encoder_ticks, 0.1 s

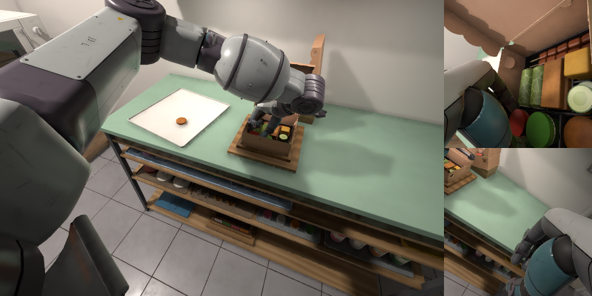R joints 149 81 -96 141 -96 70 -138, 521 -250 292, 1 0 -100, 93 38 1, 22, tips 21 36 153, 30 80 154, 6 79 154. L joints 131 46 -116 100 68 -106 106, 708 363 63, -39 21 -90, -48 -87 1, 26, tips 21 -27 153, 22 -93 155, 8 -54 89. Torso joints 365. Base. Head 44 44. Camera 216 57 539, 52 50 -69, 69 -72 0
3740,2971,951,3657,956,2848,476,22,21,36,153,30,80,154,6,79,154,3536,2568,726,3186,2818,846,3251,26,21,-27,153,22,-93,155,8,-54,89,365,0,0,2048,2548,2548

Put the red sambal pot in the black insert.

3740,2972,951,3658,957,2849,475,22,21,37,153,30,80,154,6,79,154,3548,2572,733,3194,2822,833,3245,23,21,-28,153,22,-90,155,8,-54,85,365,0,0,2048,2548,2547
